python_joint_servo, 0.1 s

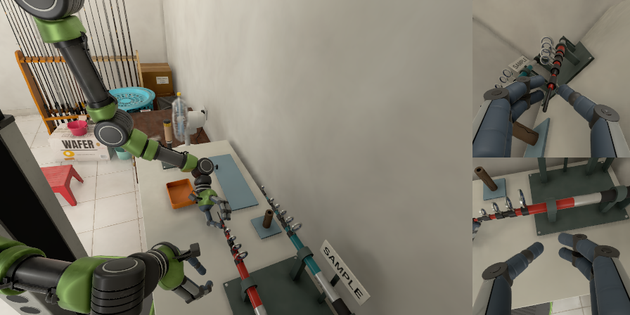R joints 13 -13 116 52 -91 53, 482 -180 177, 61 16 -78, 28 -96 2, 20, tips 0 -19 145, 12 18 146, -12 17 147. L joints 8 4 59 63 -75 -75, 524 62 80, 55 -83 5, -42 -33 -85, 18, tips 0 18 146, 12 -17 146, -12 -17 146. Torso joints 707. Base. Camera 512 -446 747, 5 79 -61, 100 0 9
right.servo_j([0.220, -0.235, 2.024, 0.903, -1.590, 0.918])
right.gripper.move(0.020)
right.move_thumb(0.000, -0.019, 0.145)
right.move_index(0.012, 0.018, 0.146)
right.move_middle(-0.012, 0.017, 0.147)
left.servo_j([0.144, 0.073, 1.028, 1.101, -1.314, -1.312])
left.gripper.move(0.018)
left.move_thumb(0.000, 0.018, 0.146)
left.move_index(0.012, -0.017, 0.146)
left.move_middle(-0.012, -0.017, 0.146)
torso.move(0.707)
base.move(0.000, 0.000, 0.000)

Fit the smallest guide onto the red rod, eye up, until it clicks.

right.move_thumb(0.000, -0.020, 0.146)
right.move_middle(-0.012, 0.018, 0.147)
left.servo_j([0.128, 0.017, 1.118, 1.119, -1.321, -1.072])
left.gripper.move(0.019)
left.move_thumb(0.000, 0.019, 0.146)
left.move_index(0.012, -0.018, 0.146)
